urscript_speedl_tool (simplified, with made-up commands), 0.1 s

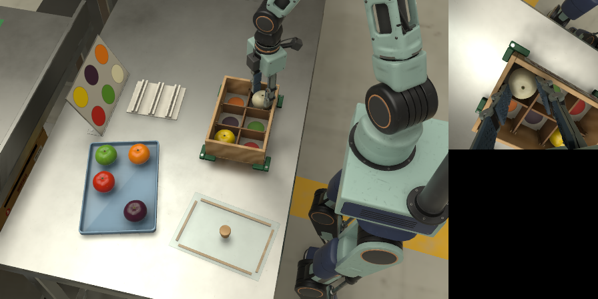R 107 1099 913, 0 100 -1, 53 -1 -85, 47. Base. Camera 1174, 0 84 55, 100 0 0

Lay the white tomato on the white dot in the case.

speedl(in_tool([-0.003, 0.003, 0.046, 0.00, 0.00, 0.00]), a=5)
rq_move(171)
set_base([0.000, 0.000, 0.00])
